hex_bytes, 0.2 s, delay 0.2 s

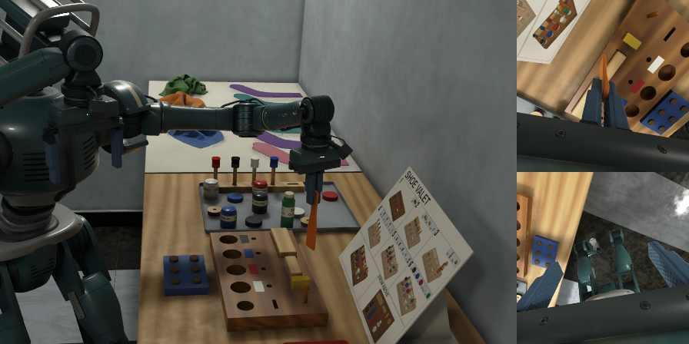R -279 460 1077, 0 100 0, -74 0 -67, 110. L 161 634 1371, 4 100 -6, -87 0 -50, 5. Base. Camera 859, 2 39 92, 100 -5 0

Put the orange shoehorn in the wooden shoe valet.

8008008008008008000009749CB8707FC80C940FED800800800
